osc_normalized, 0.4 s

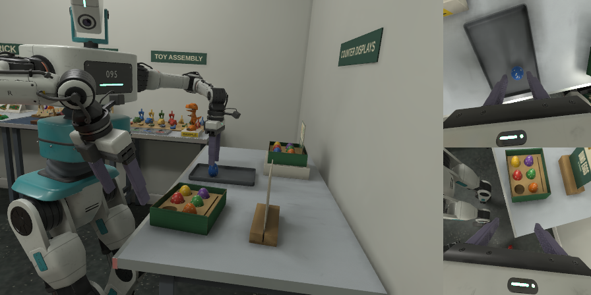R 397 -238 921, 5 42 -91, 99 -12 0, 100. L 359 335 852, 0 0 -100, 15 -99 0, 54. Base. Camera 847 -767 1200, -37 90 -24, 92 39 5

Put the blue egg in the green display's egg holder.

[0.000, 0.000, 0.000, 0.000, 0.000, 0.000, -0.56, 0.000, 0.000, -0.135, 0.000, 0.000, 0.000, 0.46, 0.000, 0.000, 0.000]
